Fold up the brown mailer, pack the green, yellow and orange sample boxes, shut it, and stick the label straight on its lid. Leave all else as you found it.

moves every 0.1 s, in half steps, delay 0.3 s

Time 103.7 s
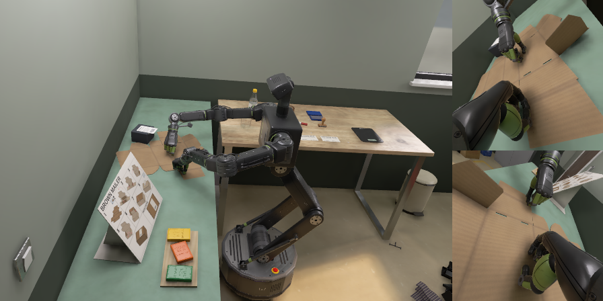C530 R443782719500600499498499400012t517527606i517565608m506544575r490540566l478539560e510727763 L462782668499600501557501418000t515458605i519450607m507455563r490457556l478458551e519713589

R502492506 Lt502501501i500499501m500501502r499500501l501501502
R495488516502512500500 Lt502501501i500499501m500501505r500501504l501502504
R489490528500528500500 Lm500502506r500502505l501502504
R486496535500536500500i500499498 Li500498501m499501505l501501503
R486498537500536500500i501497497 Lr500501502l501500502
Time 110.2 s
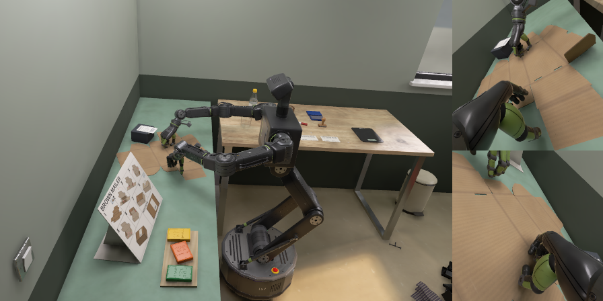C530 R433782739499600499436499423012t517528606i517566607m506543574r490540566l479539560e518728779 L456772666509599505552499414073t515493624i521399626m504412625r487414622l473414610e517713593

Rt501497502 L496496504502504494500t500496500m500505500r500505500
L496496504502502494500t500496500m500505500r500505500
Ri499502502 L496498502502502496500m500505500r500505500
L496498502502502498500t500497500m500505500r500505500
Rt500497503 Lt500497500m500505500r500505500
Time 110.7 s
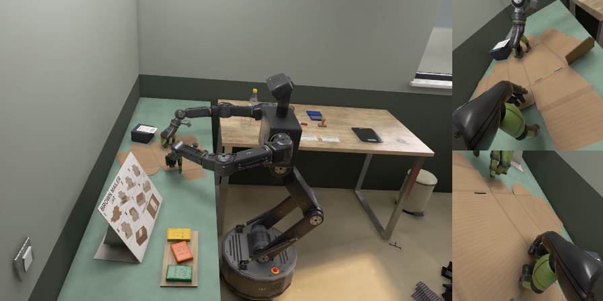C530 R433783739499600500436499423011t517528606i518566607m506543574r490540566l479539560e518728779 L455772667514599507549499413064t515488624i521398625m504419625r487422622l472410609e516715595

Lt500502500m500505500r500505500
Lm500505500r500505500
Rt499498503 Lm500505500r500505500
Lm500505500r500505500
Lm500505500r500505500
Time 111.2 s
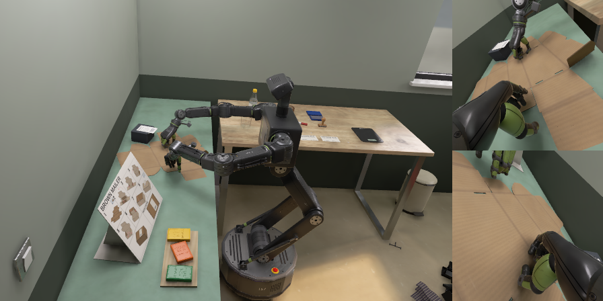C530 R433783739499600500436499423012t518527606i517566607m506543574r490540566l479539560e518728779 L454772667515599508548499412057t515485624i521398625m504427625r488429622l472410609e516715596

Lm500505500r500505500
Lm500505500r500505500
L502500498m500505500r500505500
Lm500505500r500505500
Ri499502503 Lm500505500r500505500
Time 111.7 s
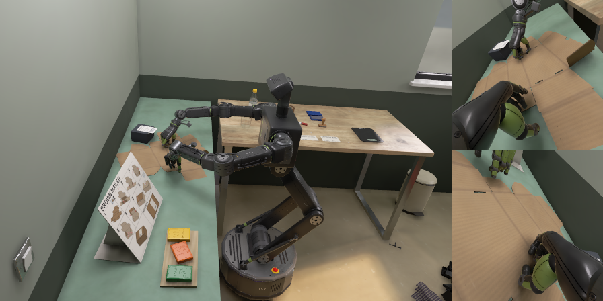C530 R433783739499600500436499423012t517528606i517566607m506543574r490540566l479539560e518728779 L454772667515599508548499413056t515487624i521398625m504435625r488437622l472410609e516715596

Lm500505500r500505500
Lm500505500r500505500
Lm500505500r500505500
Lm500505500r500504500
Rt501498503 Lt500498500i500499500m500501500r499497500
